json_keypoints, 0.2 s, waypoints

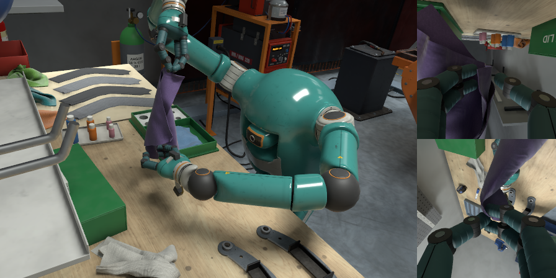R 520 -11 359, 39 55 -74, -88 -2 -48, 0, tips 0 -3 142, 12 6 145, -12 3 144. L 565 -25 110, 0 -98 -18, 100 0 0, 21, tips 0 19 145, 12 -20 146, -12 -19 146. Base. Camera 978 697 654, -56 -66 -51, -79 61 7
{"right": {"points": [473.6, -76.5, 447.8, 528.9, -10.5, 363.7, 511.3, -10.9, 354.2], "thumb": [0.0, -3.4, 142.3], "index": [11.5, 5.9, 145.0], "middle": [-11.5, 3.0, 143.8]}, "left": {"points": [564.6, 93.5, 132.0, 585.0, -24.5, 109.9, 544.0, -24.5, 110.0], "thumb": [0.0, 18.7, 144.7], "index": [11.5, -19.7, 145.7], "middle": [-11.5, -19.0, 146.1]}, "base": [0.0, 0.0, 0.000]}

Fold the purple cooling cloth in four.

{"right": {"thumb": [0.0, 1.3, 140.2], "index": [11.5, -0.7, 142.0], "middle": [-11.5, -0.6, 142.1]}, "left": {"points": [564.5, 93.4, 132.0, 582.8, -24.5, 109.9, 546.1, -24.5, 110.0], "thumb": [0.0, 14.5, 144.0], "index": [11.5, -16.8, 145.7], "middle": [-11.5, -16.2, 145.8]}}
